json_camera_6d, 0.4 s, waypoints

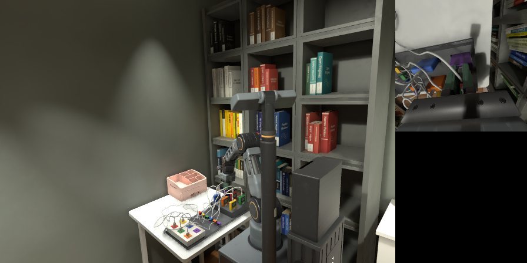R 195 363 1476, -1 96 26, 75 -17 64, 10. Base. Camera 762, -6 -98 -18
{"arm": {"position": [0.195, 0.363, 1.476], "rotation": [-0.660, -0.203, 0.724, 0.752, -0.167, 0.638], "gripper": 0.010}, "base": [0.000, 0.000, 0.000]}

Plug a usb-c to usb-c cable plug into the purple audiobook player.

{"arm": {"position": [0.189, 0.366, 1.476], "rotation": [-0.660, -0.200, 0.724, 0.751, -0.168, 0.638], "gripper": 0.001}, "base": [0.000, 0.000, 0.000]}
